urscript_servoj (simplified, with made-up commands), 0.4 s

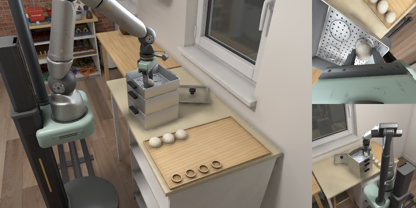R joints 22 8 19 125 -4 47 41, 417 -31 237, 1 -1 -100, -67 -74 0, 49. Torso joints 493. Base. Camera 52 -1066 837, 30 78 -55, 93 -37 -1
servoj([0.3855, 0.1329, 0.3271, 2.1845, -0.0654, 0.8254, 0.7221])
rq_move(142)
set_torso([0.493])
set_base([0.000, 0.000, 0.0000])

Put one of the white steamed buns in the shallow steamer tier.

servoj([0.3749, 0.1876, 0.3186, 2.2158, -0.0883, 0.7459, 0.7422])
rq_move(144)
